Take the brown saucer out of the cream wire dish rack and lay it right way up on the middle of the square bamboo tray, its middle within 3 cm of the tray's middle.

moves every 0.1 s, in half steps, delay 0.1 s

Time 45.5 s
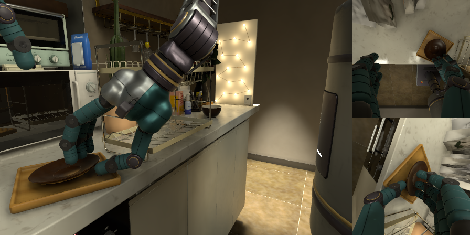C512 R453554373434575506425434506034t500465731i537530735m500527735r463527734e539426455 L408498338500600500554500584202t500620732i537383734m500383734r463383734e490349292

R540486498t500500501i500499500e507494505
R549482496501500502500t500505500r500501500
R554472497501500504500t500506500
R559460496501500504500
R557452497501502504500t500502500e516484513
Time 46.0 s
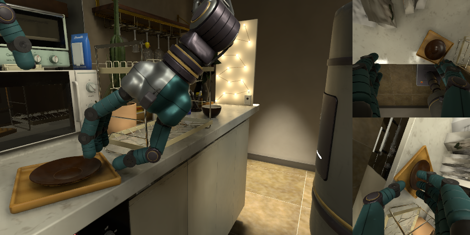C512 R464548372433574506426433506033t500467732i537529735m500529734r463529734e542423457 L408497338500600500554500584202t500620732i537383734m500383734r463383734e490349292

R549450496501500504500
R541456497501500504500
R527468498
R517480499
hold
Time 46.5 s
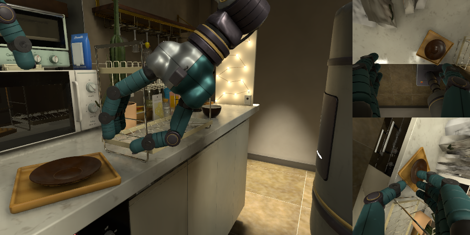C512 R473539371431572506428431506033t500468732i537529735m500529734r463529734e545418459 L408497338500600500554500584202t500620732i537383734m500383734r463383734e490349292

R503494500
hold
hold
hold
hold
